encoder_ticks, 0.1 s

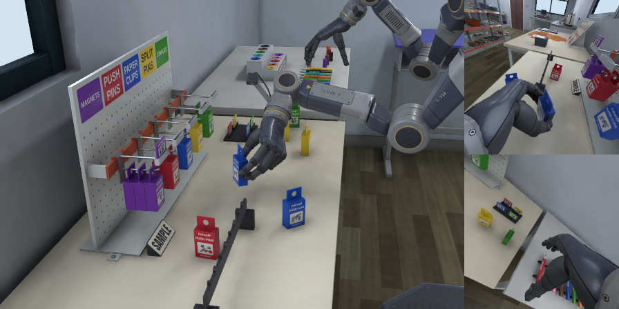R joints 66 46 -50 114 42 -98 10, 461 -324 983, 0 0 -100, 100 0 0, 96, tips 15 -12 123, 21 106 124, 4 106 125, -13 107 122, -28 104 102. L joints -21 40 16 62 -65 -92 137, 611 283 883, 60 36 -71, 51 -86 0, 39, tips 15 -17 124, 24 -71 125, 6 -71 125, -10 -41 58, -21 -41 52. Torso joints 569. Base. Camera 385 1330 1388, 21 -89 -40, -98 -22 -3
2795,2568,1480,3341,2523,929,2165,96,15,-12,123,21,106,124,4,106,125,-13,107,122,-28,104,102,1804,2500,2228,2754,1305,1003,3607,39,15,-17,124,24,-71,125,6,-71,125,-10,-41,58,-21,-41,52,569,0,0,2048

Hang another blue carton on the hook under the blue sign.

2795,2568,1480,3341,2523,929,2165,96,15,-12,123,21,106,124,4,106,125,-13,107,122,-28,104,102,1824,2494,2218,2796,1341,1079,3512,24,16,-25,124,23,-68,125,6,-67,125,-10,-41,57,-20,-40,53,569,0,0,2048
